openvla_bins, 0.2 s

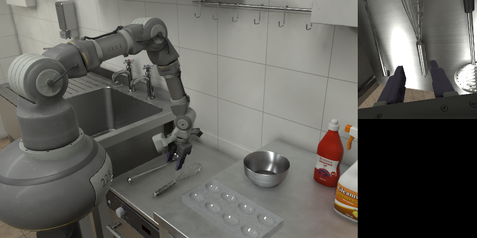R -19 174 1385, -19 79 59, 69 53 -49, 44. Camera 1586, -5 -91 -42

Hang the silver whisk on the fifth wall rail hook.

129 135 131 128 128 128 119
